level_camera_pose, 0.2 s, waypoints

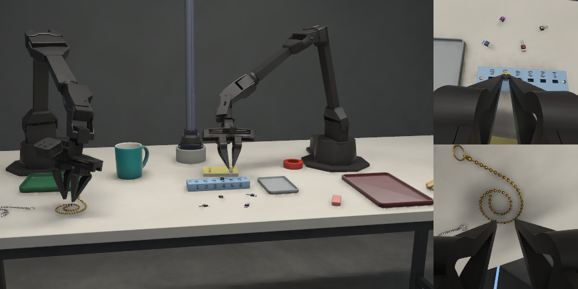R -357 406 1140, -17 98 -13, 88 9 -46, 25. L 39 388 1342, 4 84 -55, -99 -4 -15, 9. Camera 1227, 0 24 97, 100 0 0
R411602535483598487588509454025 L510597586504584445401496485009

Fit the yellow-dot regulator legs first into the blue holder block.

R411602535483598487588510454025 L510598585505582444401495484004
